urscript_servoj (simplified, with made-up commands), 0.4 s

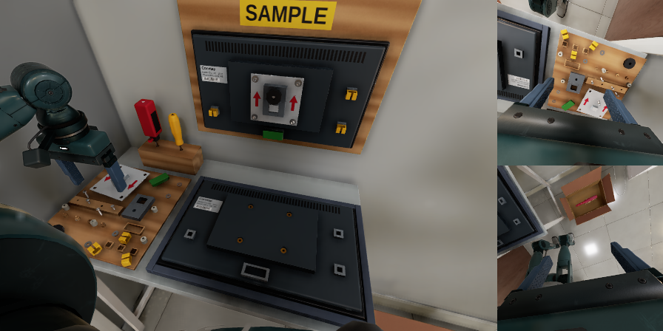R joints 107 79 -74 126 -67 114 -127, 305 -325 317, 0 0 -100, 0 -100 0, 110. L joints -33 73 46 118 82 -107 29, 300 470 175, 0 0 -100, -22 97 0, 94. Torso joints 395. Base. Head 24 41. Camera 106 34 531, 69 31 -66, 41 -91 0
right: servoj([1.8590, 1.3713, -1.2927, 2.1973, -1.1722, 1.9849, -2.2233])
right: rq_move(0)
left: servoj([-0.5776, 1.2661, 0.8079, 2.0613, 1.4391, -1.8734, 0.4993])
left: rq_move(37)
set_torso([0.395])
set_base([0.000, 0.000, 0.0000])
set_head([0.4194, 0.7198])

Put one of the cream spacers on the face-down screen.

left: servoj([-0.6378, 1.2745, 0.5013, 2.2137, 1.2890, -1.5944, 0.8337])
left: rq_move(161)
